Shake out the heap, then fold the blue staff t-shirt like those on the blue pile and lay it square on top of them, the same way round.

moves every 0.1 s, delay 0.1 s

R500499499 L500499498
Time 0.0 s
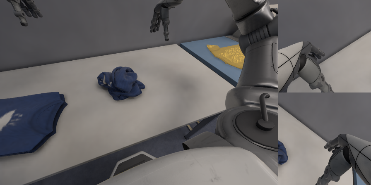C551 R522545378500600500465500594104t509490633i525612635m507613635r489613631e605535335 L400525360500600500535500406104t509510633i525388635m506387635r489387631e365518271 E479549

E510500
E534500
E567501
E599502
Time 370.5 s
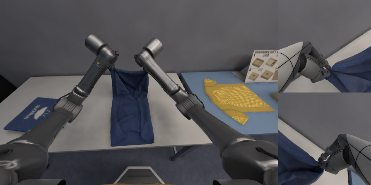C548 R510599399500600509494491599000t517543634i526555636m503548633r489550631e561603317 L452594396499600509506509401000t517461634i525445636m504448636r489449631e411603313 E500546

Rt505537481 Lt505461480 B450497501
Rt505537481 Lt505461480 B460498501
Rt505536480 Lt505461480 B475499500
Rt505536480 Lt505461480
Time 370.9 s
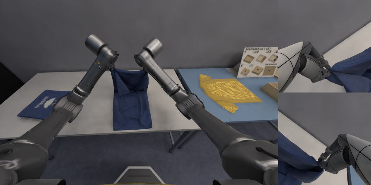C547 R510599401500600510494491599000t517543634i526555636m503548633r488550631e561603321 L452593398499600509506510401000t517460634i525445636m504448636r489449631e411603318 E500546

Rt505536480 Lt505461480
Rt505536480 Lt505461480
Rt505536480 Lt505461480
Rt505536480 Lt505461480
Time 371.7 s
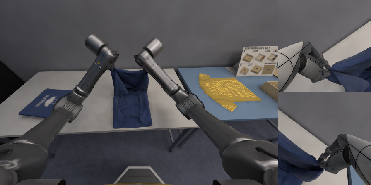C548 R510599400500600509494491599000t517543634i526555636m503548633r489550631e561603319 L452594397499600509506509401000t517460634i525445636m504448636r489449631e411603316 E500546

Rt505536480 Lt505461480
Rt505536480 Lt505461480
Rt505536480 Lt505461480
Rt505536480 Lt505461480
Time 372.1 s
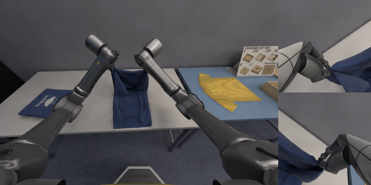C548 R510599400500600509494491599000t517543634i526555636m503548633r488550631e561603319 L452594397499600509506509401000t517460634i525445636m504448636r489449631e411603316 E500546

Rt505536480 Lt505461480
Rt505536480 Lt505461480
Rt505536480 Lt505461480
Rt505536480 Lt505461480
Rt505536480 Lt505461480
Rt505536480 Lt505461480
Rt505536480 Lt505461480
Rt505536480 Lt505461480
Rt505536480 Lt505461480
Rt505536480 Lt505461480
Rt505536480 Lt505461480
Rt505536480 Lt505461480
Rt505536480 Lt505461480
Rt505536480 Lt505461480
Rt505536480 Lt505461480
Rt505536480 Lt505461480
Rt505536480 Lt505461480
Rt505536480 Lt505461480
Rt505536480 Lt505461480
Rt505536480 Lt505461480
Rt505536480 Lt505461480
Rt505536480 Lt505461480
Rt505536480 Lt505461480
Rt505536480 Lt505461480
Rt505536480 Lt505461480
Rt505536480 Lt505461480
R501499497t505536480 L501499497t505461480
R501500492499500500500t505536480 L501500491499500500500t505461480
R502501487498500500500t505536480 L502501484498500500500t505461480
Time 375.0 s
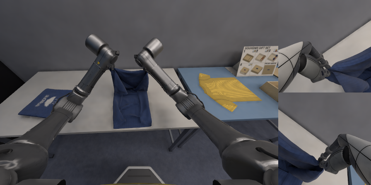C548 R510599400500600509494491599000t517544634i526555636m503548634r488550631e561603319 L452594397499600509506509401000t517460634i525445636m504448636r489449631e411603315 E500546

R502501485498500501500t505536480 L502501480497500500500t505461480
R502504483498500501500t505536480 L503503479t505461480
R502513479498500500500t505536480 L503513475498500500500t505461480
R502522474t505536480 L503523471t505461480
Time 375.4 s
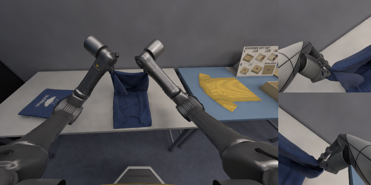C548 R511600394499600507494493600000t517544634i526555636m503548634r488550631e562606317 L453595389499600506506506400000t517460634i525445636m504448636r489449631e410606314 E500546

R502527471t505536480 L502528468t505461480
R502527471t505536480 L503529468t505461480
R502527471t505536480 L503529468t505461480
R502527471t505536480 L503529468t505461480
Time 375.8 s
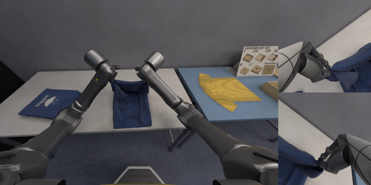C548 R511611383500600506494494600000t517544634i526555636m503548634r488550631e564616309 L453606377499600506506506400000t517460634i525445636m504448636r489449631e408616304 E500546

R502527471t505536480 L503529468t505461480
R503526472t505536480 L503528469t505461480
R503525473500500500500t505536480e510518477 L503527471500500500500t505461480
R502524474t505536480e511517477 L502526472t505461480
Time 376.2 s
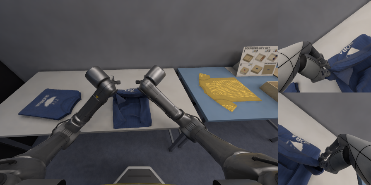C548 R512623372500600506494494600000t517544634i526555636m503548634r488550631e567627298 L454619364499600506506506400000t517460634i525445636m504448636r489449631e406627292 E500546

R502523474501500500500t505536480 L502526472501500500500t505461480
R502523474t505536480 L502526472t505461480e491514469
R502523474501500500500t505536480 L503526473t505461480
R502523474t505536480 L502526473501500500500t505461480
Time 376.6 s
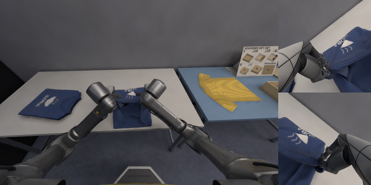C548 R512632362500600507494493600000t517544634i526555636m503548634r489550631e572634288 L455629354500600507506507400000t517460634i525445636m504448636r489449631e403634278 E500546

R503524474501500500500t505536480 L502526473t505461480
R502521476t505536480 L502523475t505461480
R502512485t505536480 L502514484500501500500t505461480
R501504495t505536480 L501505494t505461480
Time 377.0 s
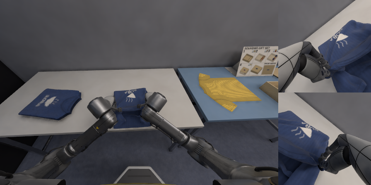C547 R513643351500600509494491599000t517544634i526555636m503548634r488550631e575640276 L456641342500600508506508401000t517460634i525445636m504448636r489449631e400639265 E500546

Rt505536480 Lt505461480
Rt505536480 Lt505461480
R500498499t505536480 Lt505461480
Rt505536480 Lt505461480
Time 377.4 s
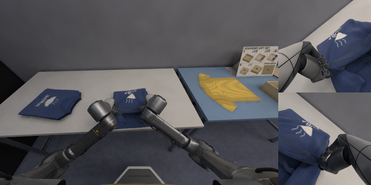C548 R513644350500600509494491599000t517544634i526555636m503548634r488550631e576641274 L456643341500600508505508400000t517460634i525445636m504448636r489449631e400640263 E500546

Rt505536480 Lt505461480
Rt505536480 Lt505461480
R500499500t505536480 Lt505461480
Rt505536480 Lt505461480
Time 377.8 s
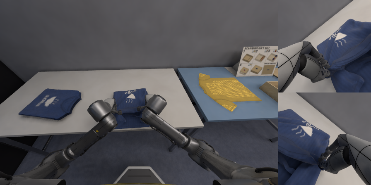C547 R513644350500600509494491599000t517544634i526555636m503548634r488550631e575641275 L456642341500600508505508400000t517460634i525445636m504448636r489449631e400640263 E500546

Rt505536480 Lt505461480
Rt505536480 Lt505461480
Rt505536480 Lt505461480
Rt505536480 Lt505461480
Rt505536480 Lt505461480m501513493
Rt505536480 Lt505461480
Rt505536480 Lt505461480
Rt505536480 Lt505461480i494523489
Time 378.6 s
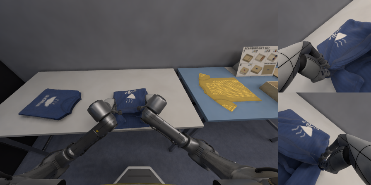C547 R513644350500600509494491599000t517544634i526555636m503548634r488550631e575641275 L456642341500600508505508400000t517460634i525445636m506447636r489449631e400640263 E500546

Rt505536480 Lt505461480
Rt505536480 Lt505461480
Rt505536480 Lt505460480
Rt505536480 Lt505460480
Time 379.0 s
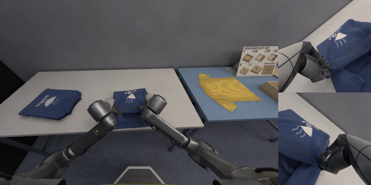C547 R513644350500600509494491599000t517544634i526555636m503548634r488550631e575641275 L456642341500600508505508400000t517460634i526446636m507447637r489449631e400640263 E500546

Rt505536480 Lt505460480
Rt505536480 Lt505460480
Rt505536480 Lt505460479i493523488
Rt505536480 Lt505460479
Rt505536480 Lt505460479
Rt505536480 Lt505460479
R501500495501500500500t505536480 L501500497501500500500t505460479
R501502488503500500500t505536480 L501503490504500501500t505460479
R502504481505500501500t505536480 L501505484506499501500t505460479
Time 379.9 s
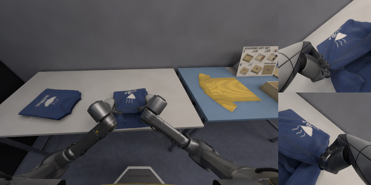C548 R513644350500600509494491599000t517544634i526555636m503548634r488550631e575641274 L456643341500600509505509401000t517460634i525446636m507447637r489449631e400640262 E500546

R503505478506500501500t505536480e512506480 L502506482506499500500t505460479
R503505478506500500500t505536480e512505480 L502506483505500500500t505460479
R503506479505500500500t505536480 L502507483505500501500t505460479
R502506481505500500500t505536480 L501507484506500501500t505460479
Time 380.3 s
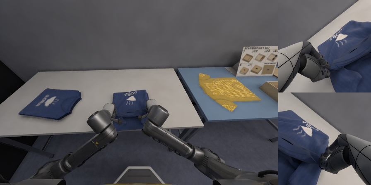C547 R514646341499598518494482598000t517544634i526555636m503548634r488550631e580643266 L456645334499598518506518402000t517460634i525446636m507447637r489449631e398642253 E500546

R503506484506500500500t505536480 L501507486506500500500t505460479
R502505486506500501500t505536480 L501507488506500500500t505460479e492499479
R502506487506500501500t505536480 L501507489506500500500t505460479
R502506488506500501500t505536480 L501507489506500501500t505460479
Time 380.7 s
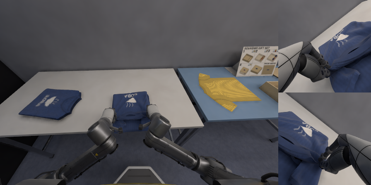C547 R515648335498596526495474596000t517544634i526555636m503548634r488550631e583645257 L457648329498596526506526404000t517460634i525446636m507447637r489449631e396642243 E500546

R502506488506500500500t505536480 L501506489507500501500t505460479
R502505489505500500500t505536480 L501505490506500500500t505460479
R501502493503500500500t505536480 Lt505460479
Rt505536480 L500501498t505460479
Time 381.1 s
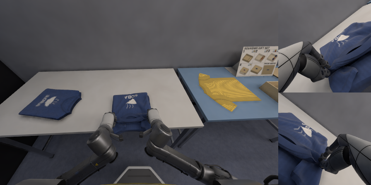C547 R515651331498594534495466594000t517544634i526555636m503548634r488550631e586646249 L457651326498594534506535406000t517460634i525446636m507447637r489449631e394642235 E500546

Rt505536480 Lt505460479
Rt505536480 Lt505460479
Rt505536480 Lt505460479
Rt505536480 Lt505460479
R501500499t505536480 Lt505460479
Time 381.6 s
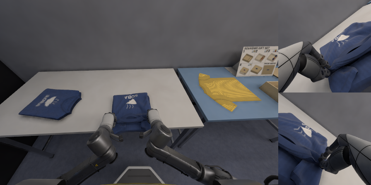C547 R515651331498594534495466594000t517544634i526555636m503548634r488550631e587646248 L457651326498594534506534406000t517460634i525446636m507447637r489449631e394642234 E500546

Rt505536480 Lt505460479
Rt505536480 Lt505460479
Rt505536480 Lt505460479
Rt505536480 Lt505460479
Rt505536480 Lt505460479
R500496502t505536480 L500496502t505460479
R499486512t505536480e496498519 L500486513499500500500t505460479
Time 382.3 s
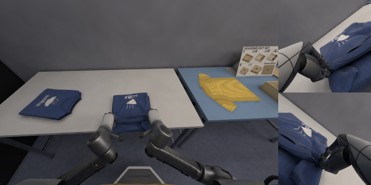C547 R516651331498594534495466594000t517544634i526555636m503548634r488550631e587646248 L457651326498594534506534406000t517460634i525446636m507447637r489449631e394642234 E500546

R498476522499500500500t505536480e491496533 L499477523t505460479
R498471527498500500500t505536480e488494538 L498473528498501500500t505460479
R498470527498500500500t505536480e487493538 L498472528498501500500t505460479
R498470525498500500500t505536480e487491538 L498472527498500500500t505460479
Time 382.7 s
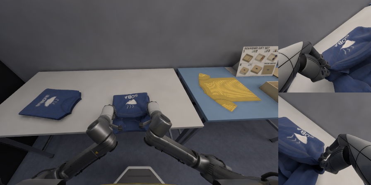C547 R515641340498595532495468595000t517544634i526555636m503548633r489550631e584645259 L456642335498595532505532405000t517459634i525446636m507447637r489449631e395642245 E500546

R498470525498500500500t505536480 L499472527498500500500t505460479
R499470526498500500500t505536480 L499472527498500500500t505460479
R499470526t505536480 L498472527t505460479
R498470526499500500500t505536480 L498472527499500500500t505460479e504486541
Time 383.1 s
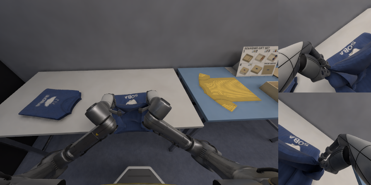C547 R514629351498596529495471596000t517544634i526555636m503548633r489550631e579640274 L456631347498596529505529404000t517459634i525446636m507447637r489449631e398639263 E500546

R498470526499500500500t505536480 L498472527498500500500t505460479
R499470526498500500500t505536480 L498472527498500500500t505460479
R499470526t505536480 L499472527t505460479
R499470527t505536480e492477532 L499472528t505460479
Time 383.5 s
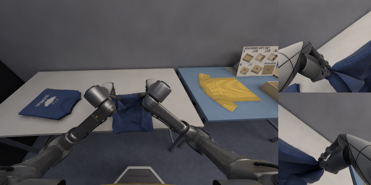C548 R514617363498597526494474596000t517544634i526555636m503548633r488550631e573633288 L455620359499597526505526404000t517460634i525446636m507447637r489449631e401633279 E500546

R499470528t505536481e494476531 L498471529500500500500t505460479
R499469528t505536481 L498471529t505460479
R498469528t505536480 L498471529t505460479
R498469528t505536480 L498471529t505460479
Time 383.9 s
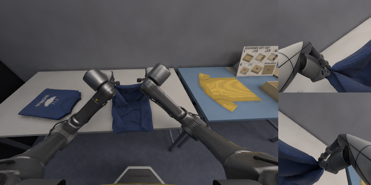C548 R513605375498597526494474596000t517544634i526555636m503548633r488550631e570624301 L454608371499597525505525403000t517460634i525446636m507447637r489449631e404625293 E500546

R499469528t505536480 L498471529t505460479
R499470528t505536480 L499472529t505460479
R499470528t505536480 L499472529t505460479
R499469529t505536480 L498471529t505460479e503473523
